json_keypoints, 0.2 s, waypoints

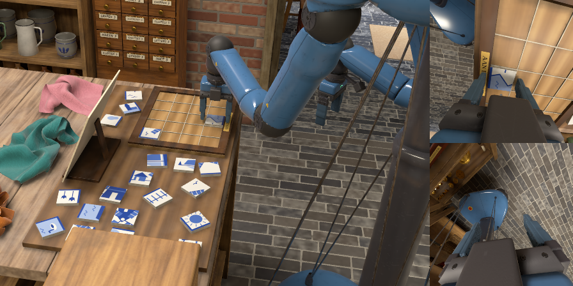R 220 -231 61, 0 0 -100, 0 -100 0, 94. L 491 -17 50, 0 0 -100, 89 46 0, 66. Base. Camera -351 1268 983, 45 -69 -56, -82 -57 5
{"right": {"points": [219.8, -230.5, 181.4, 219.8, -173.5, 61.4, 220.0, -287.5, 61.4]}, "left": {"points": [490.6, -16.5, 169.5, 529.2, 3.0, 49.7, 453.0, -36.4, 49.4]}, "base": [0.0, 0.0, 0.000]}

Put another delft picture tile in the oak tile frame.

{"right": {"points": [219.8, -230.4, 181.5, 219.8, -173.5, 61.5, 219.9, -287.5, 61.5]}, "left": {"points": [489.5, -14.8, 179.2, 528.2, 4.6, 59.4, 452.0, -34.8, 59.1]}}
